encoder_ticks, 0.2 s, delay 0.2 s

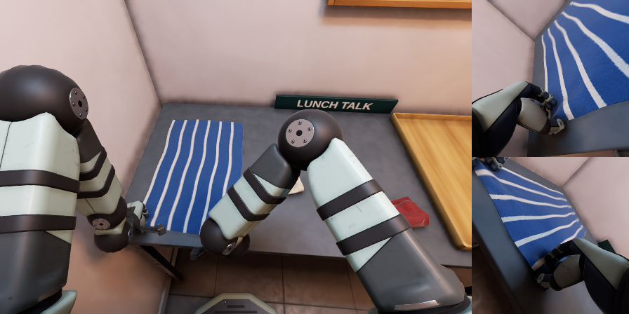R joints 104 -16 53 118 68 39 35, 357 38 12, 0 1 -100, 98 19 1, 26, tips 13 19 105, 17 59 105, 3 57 105, -11 52 102. L joints 119 4 -6 137 7 54 17, 374 270 12, 1 -1 -100, -95 -31 -1, 28, tips 12 -15 105, 17 -56 105, 4 -56 104, -10 -50 103. Torso joints 774. Base. Head 0 53. Camera 124 0 652, 61 0 -79, 0 -100 0
3226,1866,2651,3392,2818,2488,2445,26,13,19,105,17,59,105,3,57,105,-11,52,102,3400,2095,1983,3603,2128,2667,2243,28,12,-15,105,17,-56,105,4,-56,104,-10,-50,103,774,0,0,2048,2047,2646

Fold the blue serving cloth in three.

3222,1872,2648,3385,2805,2482,2427,13,13,27,105,18,51,105,3,51,105,-11,44,102,3393,2096,1984,3594,2127,2662,2242,14,13,-24,104,17,-49,106,4,-50,105,-10,-41,102,774,0,0,2048,2047,2646
